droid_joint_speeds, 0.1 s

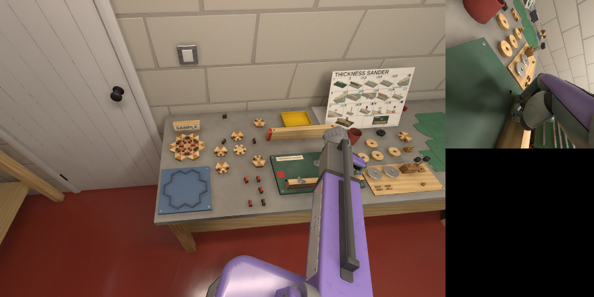R joints 4 78 133 -44 -83 65, 634 -169 48, -35 -16 -92, 37 -93 2, 0, tips 15 34 121, 16 62 122, 6 34 77, -8 30 69, -17 31 62. Torso joints 699. Base. Camera 27 196 831, 57 20 -80, 33 -94 0

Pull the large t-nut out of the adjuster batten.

[-0.01, 0.00, 0.011, 0.00, 0.00, 0.01, 1.00, 0.000, 0.000, 0.000, 0.000, 0.000, 0.000, 0.000, 0.000, 0.000, 0.000, 0.000, 0.000, 0.000, 0.000, 0.000, 0.000, 0.000, 0.000, 0.00]
